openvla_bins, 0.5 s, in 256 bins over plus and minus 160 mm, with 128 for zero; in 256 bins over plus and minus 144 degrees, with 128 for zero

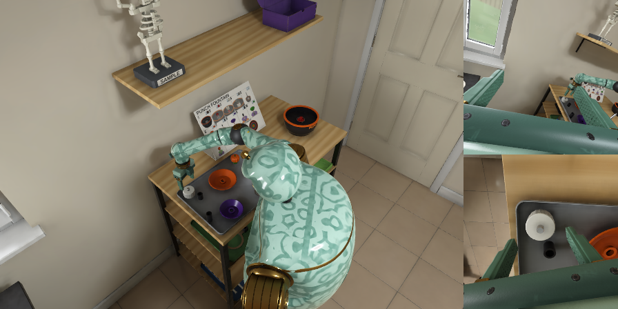R -222 135 1588, 3 72 69, 50 -61 61, 76. L -300 409 734, -48 -54 69, 85 -49 21, 110. Base. Camera 1289, -4 -72 -70

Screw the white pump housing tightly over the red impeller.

130 158 155 128 128 128 177 128 128 128 128 128 128 255 128 128 128
